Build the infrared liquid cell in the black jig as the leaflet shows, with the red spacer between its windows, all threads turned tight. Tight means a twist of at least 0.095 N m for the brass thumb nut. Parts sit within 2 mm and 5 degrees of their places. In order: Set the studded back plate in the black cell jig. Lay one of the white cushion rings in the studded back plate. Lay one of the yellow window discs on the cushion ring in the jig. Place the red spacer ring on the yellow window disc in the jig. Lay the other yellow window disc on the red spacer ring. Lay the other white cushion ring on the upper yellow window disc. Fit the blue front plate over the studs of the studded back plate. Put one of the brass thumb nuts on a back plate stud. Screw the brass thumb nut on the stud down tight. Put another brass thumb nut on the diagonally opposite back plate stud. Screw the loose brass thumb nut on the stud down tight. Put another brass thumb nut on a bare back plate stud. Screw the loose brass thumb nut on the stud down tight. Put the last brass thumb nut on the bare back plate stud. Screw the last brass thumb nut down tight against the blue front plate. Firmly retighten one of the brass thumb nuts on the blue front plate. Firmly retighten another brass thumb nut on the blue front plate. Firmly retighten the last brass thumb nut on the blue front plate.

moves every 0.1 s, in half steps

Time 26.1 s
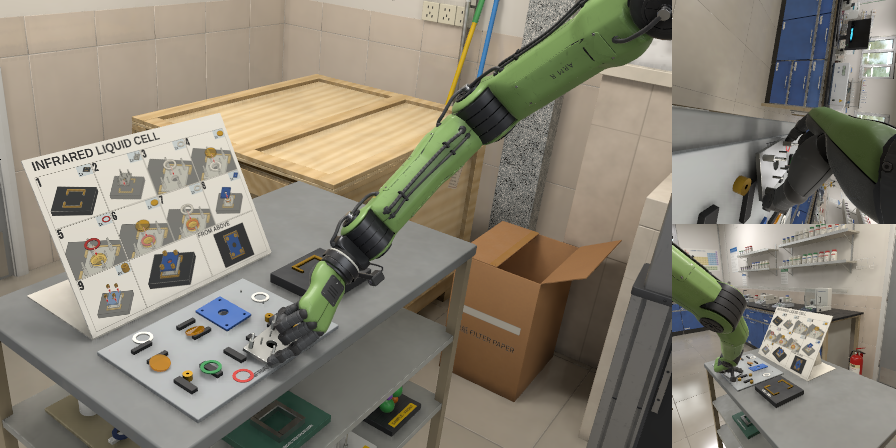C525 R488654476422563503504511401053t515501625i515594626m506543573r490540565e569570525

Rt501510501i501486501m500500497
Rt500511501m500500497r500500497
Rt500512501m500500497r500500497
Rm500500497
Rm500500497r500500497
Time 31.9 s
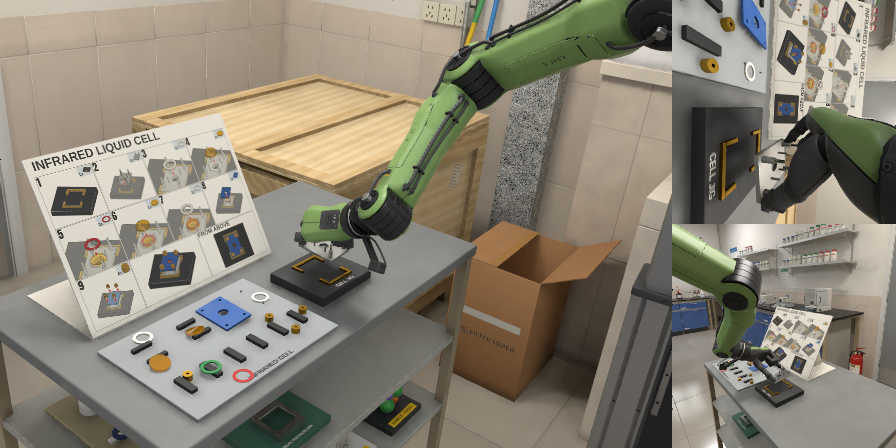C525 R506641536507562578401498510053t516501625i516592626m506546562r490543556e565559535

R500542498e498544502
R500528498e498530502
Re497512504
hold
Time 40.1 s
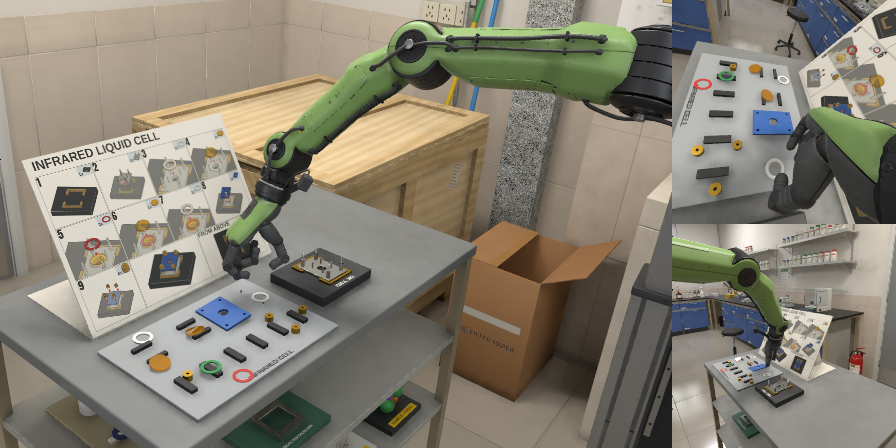C525 R479648515528596491409523464022t516521606i517573607m506543574r490540566e540548523

R504500501
hold
R500506500502498502500
R500520498510494512500
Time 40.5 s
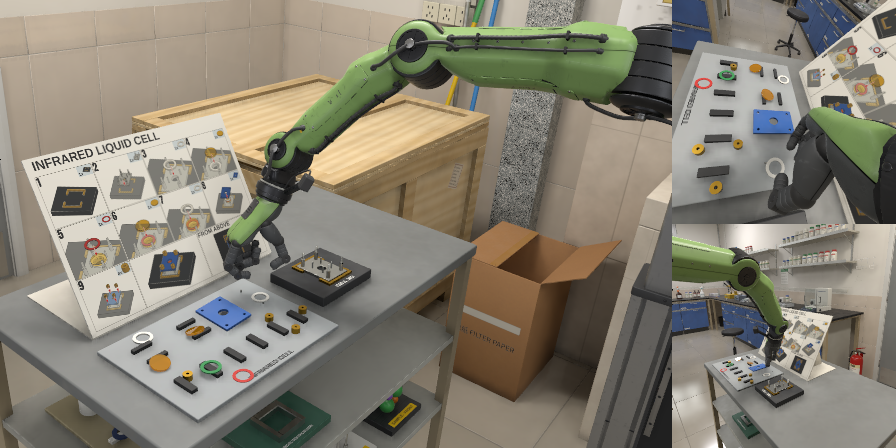C525 R479649515527596491410522464022t516521606i517573607m506543574r490540566e540548523

R501534496519490519500
R503538496524492524500
R503536496524496526500
R504530499514506527500
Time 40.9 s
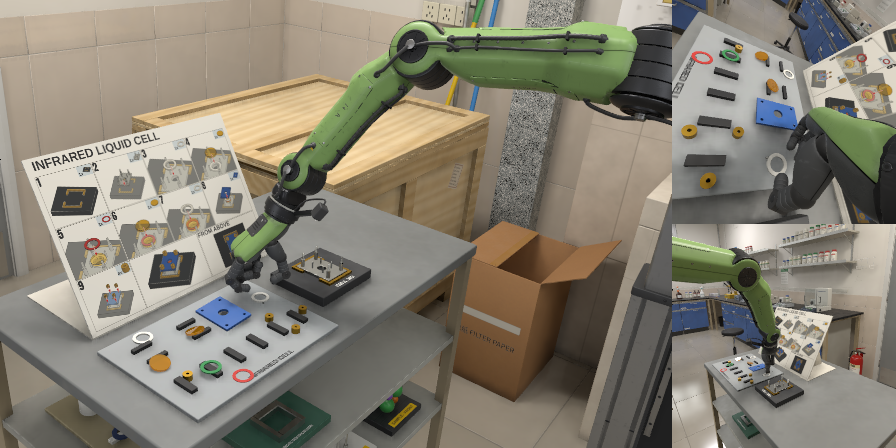C525 R479656515511599507409513462022t516521606i517573607m506543574r490540566e541549524

R504526501502514525500
R504520501499516520500
R502516500498512514500
R500508498499506508500
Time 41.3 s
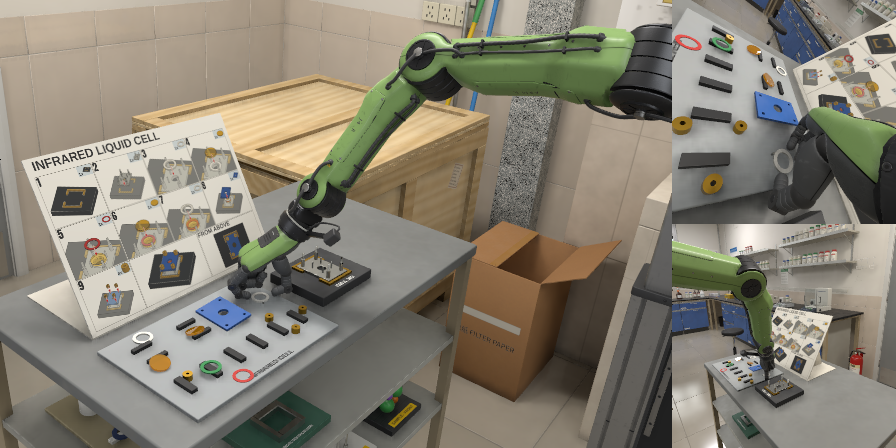C525 R479661515498600508404500471022t516521606i517572607m506543574r490540566e546555530

hold
Ri500501501
Rt501500501
Rt501505501i500496502
Rt501510500i500496501
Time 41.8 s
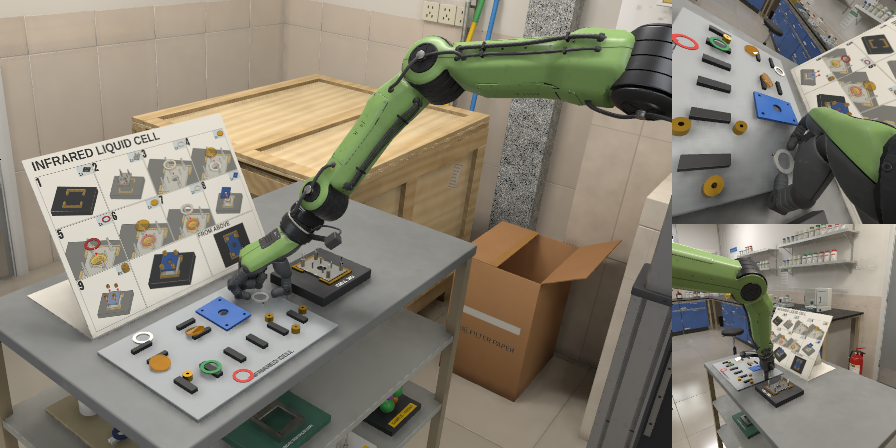C525 R479661515496600508404499472021t516521606i517572607m506543574r490540566e547556531

Rt501505500
Ri501495500
Rt500496500i500499500
Rt500499499i500497499m500500498r500500498
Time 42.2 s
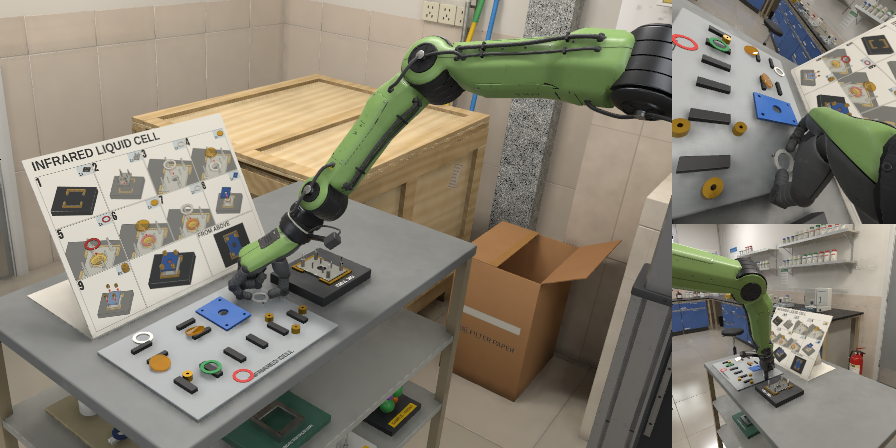C525 R478661515496600508404499472015t517525606i517568607m506543574r490540566e547556531

Rt500501499m500500497r500500497
Rt500503500i500497500m500500497
Rm500500497r500500497
Ri500496500m500500497r500500497
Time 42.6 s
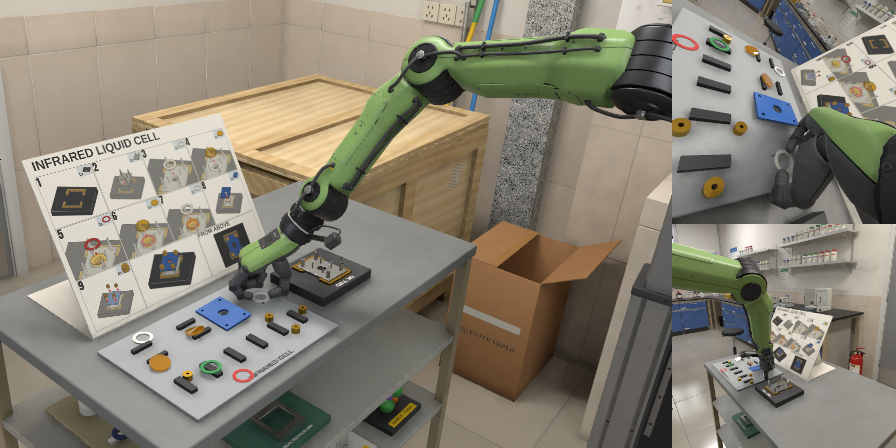C525 R478661515496600508404499472015t517526606i517567607m506543571r490540563e547556531

Rm500500497
Rm500500497r500501497
hold
Rm500501498
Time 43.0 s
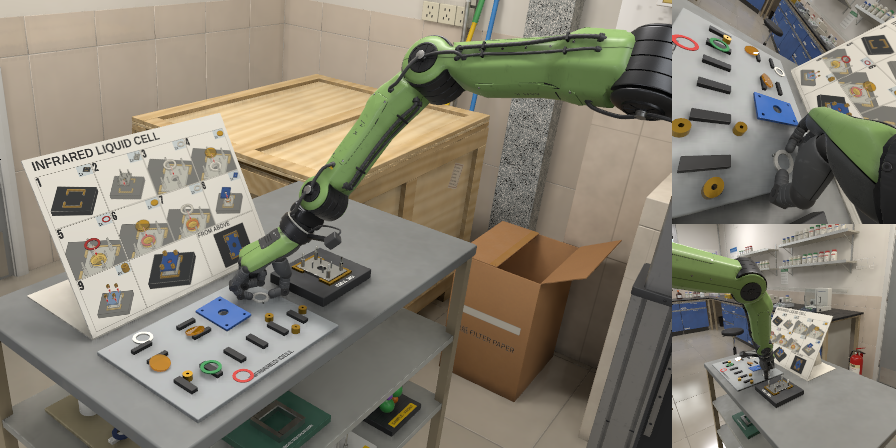C525 R478661515496600508404499472015t517526606i517567607m506544567r490541559e547556531

hold
hold
R502494502e502492500
R502480502e502478500
R502464500t501504498i501495498m500500499r500501499e500462500
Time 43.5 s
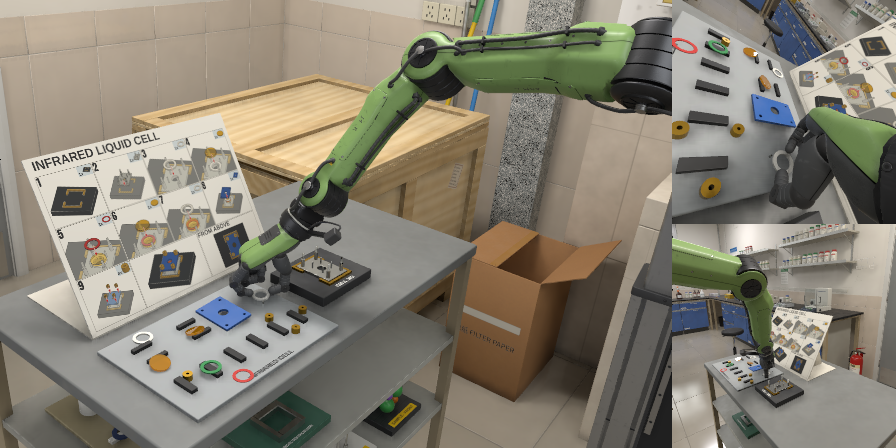C525 R478658515497600508404499472015t517525607i517567608m506544566r490541559e547554531

R502450498e495450495
R502440498t500505498i501494498m500500498r500501498e488438490
R502442500e491442492
R504448501e495450495
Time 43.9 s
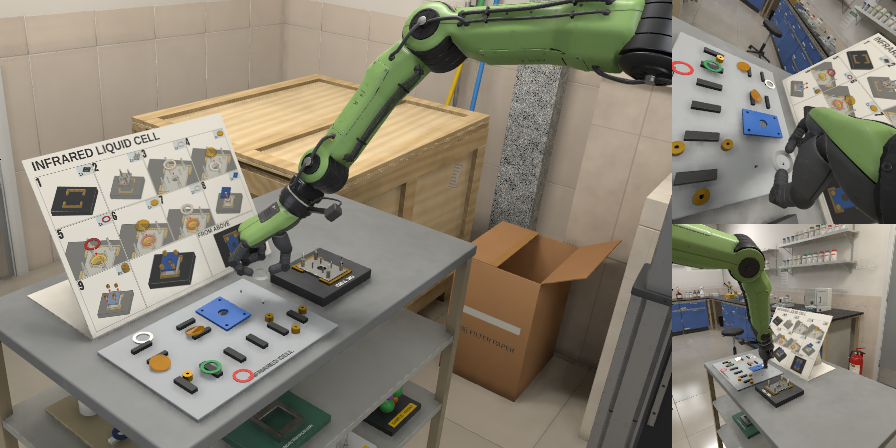C525 R478647515498600508404500472015t517526607i517567608m506544564r490542557e546542530

R504450503m500501498r500501499e498452498
R504450501e498454498
R504448501e498452498
R504450501e498454500
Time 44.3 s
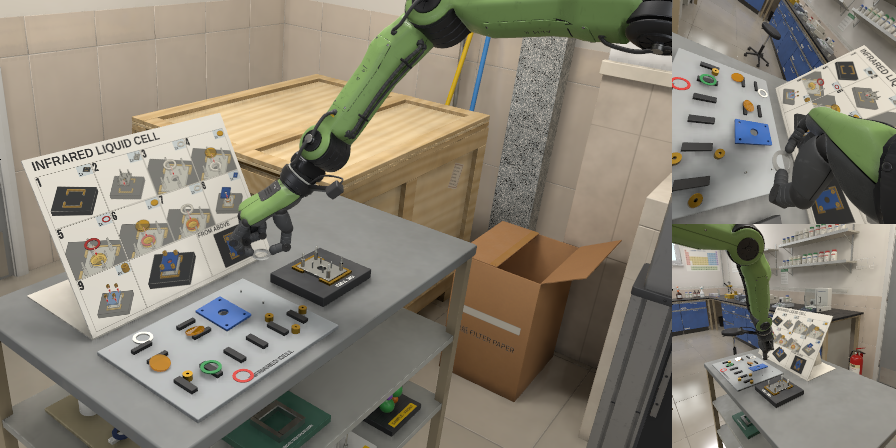C525 R478637515498600508404500472016t517526607i517567608m506545563r490543556e545532530

R504450501e500454500
R504458501e505462505
R504470501e511476508
R504486501e507490505
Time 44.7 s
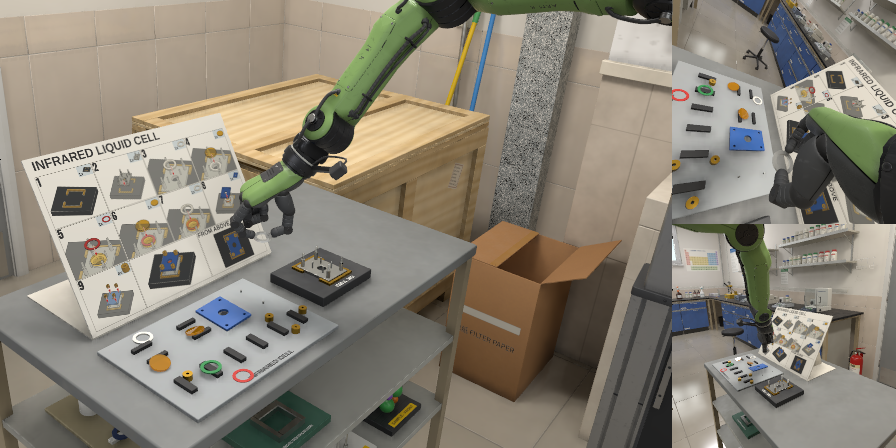C525 R479629515497600508404499472016t517526607i517567608m506545563r490543556e547525531

R500496500
hold
hold
hold
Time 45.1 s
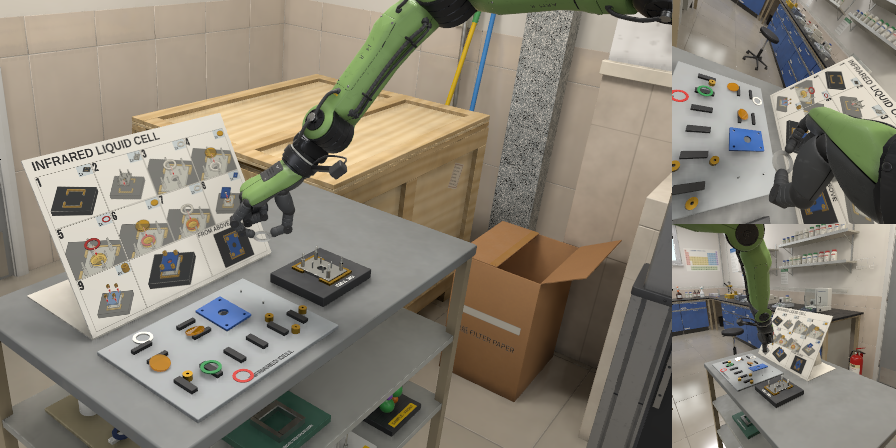C525 R479630515497600508404499472016t517526607i517567608m506545563r490543556e547524531

R513504508505488497500
R523510518512476492500
R529512523513470492500
R529514521513468492500
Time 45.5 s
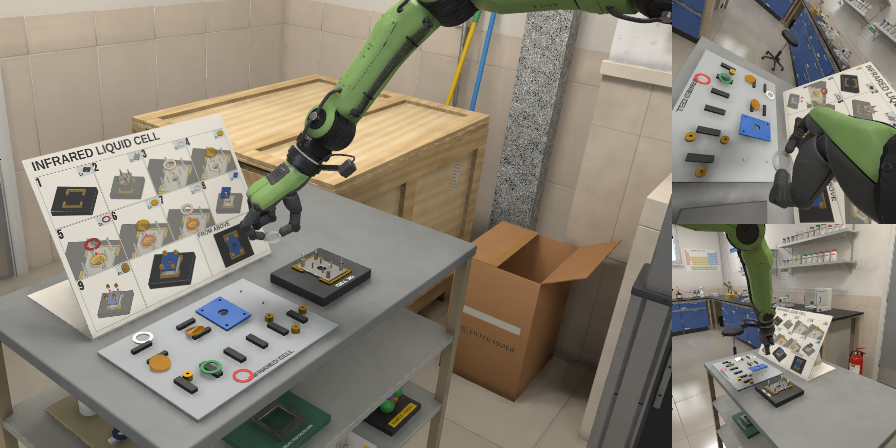C525 R483632519499599515410506456016t517526607i517567608m506545563r490543556e547524531

R531514523512468492500
R532514526509468493500
R534516528507466495500
R538518529507466495500
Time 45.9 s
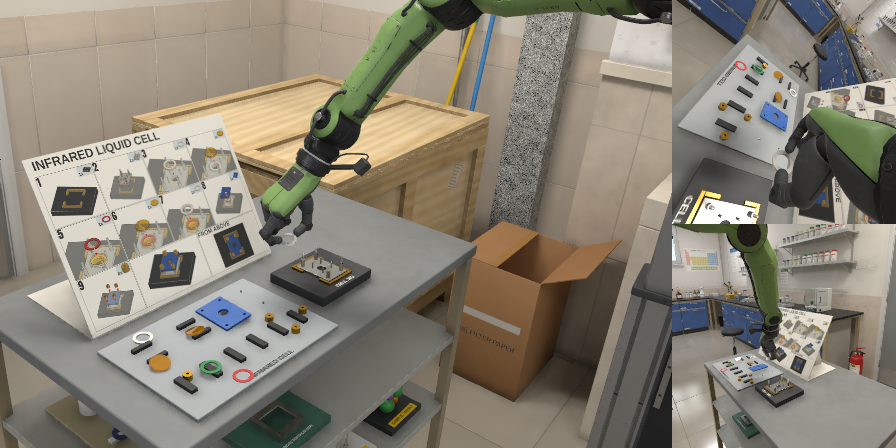C525 R490635525499598521424513436016t517526607i517567608m506545563r490543556e550526534

R539518531505466497500
R541522531502466498500
R547528536498466502500
R550532541493470505500
